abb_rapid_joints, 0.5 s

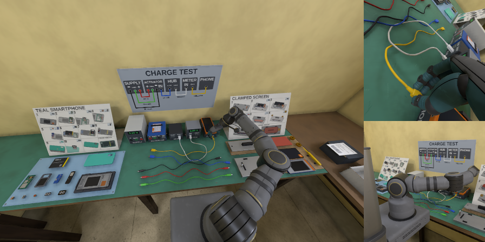R joints 63 86 86 71 -47 85 -87, 502 -106 52, 0 1 -100, -3 100 1, 7, tips 12 29 104, 21 47 105, 6 49 106. Torso joints 514. Base. Head -6 44. Camera 22 150 690, 71 -7 -70, -10 -99 0
MoveAbsJ [63.5,86.0,85.6,71.0,-47.3,84.6,-87.3], vmax, fine, tool0;
g_MoveTo 6.7;
Set_thumb [11.6,28.9,103.8];
Set_index [20.9,47.2,104.8];
Set_middle [6.2,49.1,105.6];
Set_torso [514.0];
Set_base [0.0,0.0,0.0];
Set_head [-5.8,44.1];

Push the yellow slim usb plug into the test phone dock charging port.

MoveAbsJ [61.0,86.1,85.1,67.5,-47.4,84.6,-87.5], vmax, fine, tool0;
g_MoveTo 0.0;
Set_thumb [15.7,52.9,93.2];
Set_index [17.9,35.9,99.9];
Set_middle [4.9,39.3,101.1];
